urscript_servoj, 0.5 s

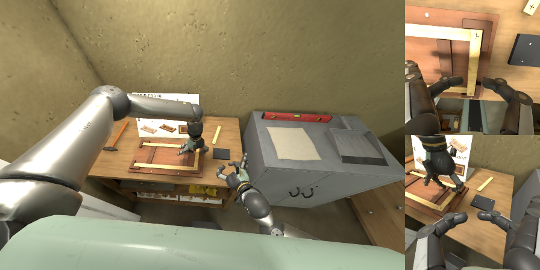R joints -4 45 -63 134 42 -39 96, 424 -83 174, 81 34 -47, 43 -90 10, 16, tips 0 -18 129, 23 102 129, 0 16 131, -23 102 129. L joints 85 14 -116 80 -62 1 -112, 535 74 76, -2 0 -100, 1 -100 0, 31, tips 0 25 129, 23 -100 132, 0 -23 130, -23 -103 129. Torso joints 867. Base. Head 5 52. Camera 130 5 767, 62 5 -79, 8 -100 0
servoj([-0.0695, 0.7923, -1.1035, 2.3404, 0.7260, -0.6810, 1.6678]) # right
rq_move(222) # right
set_thumb([0.000, -0.018, 0.129]) # right
set_index([0.023, 0.102, 0.129]) # right
set_middle([0.000, 0.016, 0.131]) # right
set_ring([-0.023, 0.102, 0.129]) # right
servoj([1.4876, 0.2404, -2.0312, 1.3976, -1.0891, 0.0114, -1.9556]) # left
rq_move(192) # left
set_thumb([0.000, 0.025, 0.129]) # left
set_index([0.023, -0.100, 0.132]) # left
set_middle([0.000, -0.023, 0.130]) # left
set_ring([-0.023, -0.103, 0.129]) # left
set_torso([0.867])
set_base([0.000, 0.000, 0.0000])
set_head([0.0815, 0.9014])

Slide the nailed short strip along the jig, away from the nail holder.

set_index([0.023, 0.102, 0.130]) # right
set_ring([-0.023, 0.103, 0.128]) # right
servoj([1.4249, 0.2133, -2.0612, 1.3394, -1.0357, -0.0214, -1.9854]) # left
rq_move(193) # left
set_index([0.023, -0.103, 0.128]) # left
set_middle([0.000, -0.024, 0.130]) # left
